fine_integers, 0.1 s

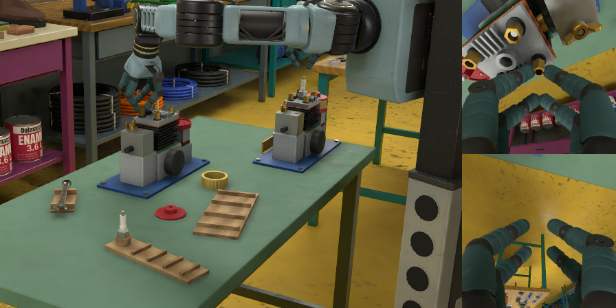R 548 -246 220, 16 -25 -95, 84 54 0, 19, tips 19 -18 131, 19 17 131, -19 17 131, -19 -17 131. L 554 361 188, 28 -7 -96, 22 98 0, 8, tips 19 12 131, 19 -12 130, -19 -5 128, -19 7 128. Base. Camera -837 1414 648, 67 -67 -32, -69 -72 3
54757,-24604,21988,13792,25182,-2129,1869,1860,-1778,13098,1857,1712,13096,-1857,1726,13074,-1857,-1692,13126,55434,36052,18801,3093,28360,-502,807,1891,1198,13056,1857,-1229,13028,-1857,-548,12804,-1857,716,12776,0,0,0

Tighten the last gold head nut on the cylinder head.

54763,-24651,21980,13797,25187,-2118,1841,1861,-1784,13095,1857,1658,13100,-1857,1736,13069,-1857,-1712,13135,54896,35077,18813,12112,25982,-1800,0,1886,327,12768,1857,-51,12568,-1857,-75,12583,-1857,166,12650,-6,-1,-3
